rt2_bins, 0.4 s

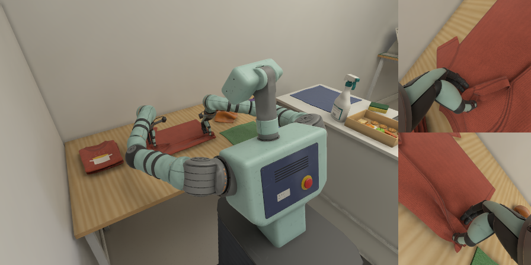R 611 -78 805, -38 0 -93, 93 0 -38, 32, tips 13 17 104, 18 62 105, 4 61 105. L 674 220 808, -37 0 -93, -93 0 37, 31, tips 13 -17 104, 18 -62 105, 3 -61 105. Base. Camera -327 466 1523, 74 -39 -55, -48 -87 -4

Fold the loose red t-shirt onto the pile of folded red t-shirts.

0 132 128 127 128 128 128 158 128 128 128 128 128 128 128 128 128 132 128 128 128 129 128 159 128 128 128 128 128 128 128 128 128 128 128 128
